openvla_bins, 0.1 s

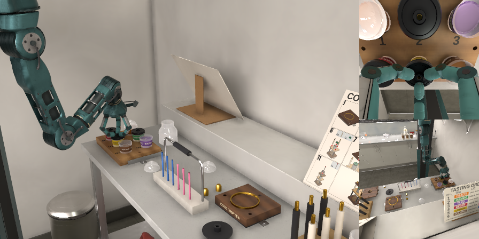R -254 66 1689, 3 93 36, 1 36 -93, 20, tips 0 -18 136, 16 9 136, -16 9 136. Base. Camera 736, -3 -93 -36

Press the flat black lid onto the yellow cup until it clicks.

128 128 128 128 128 128 35 128 128 128 128 128 128 128 128 128 128 128 128
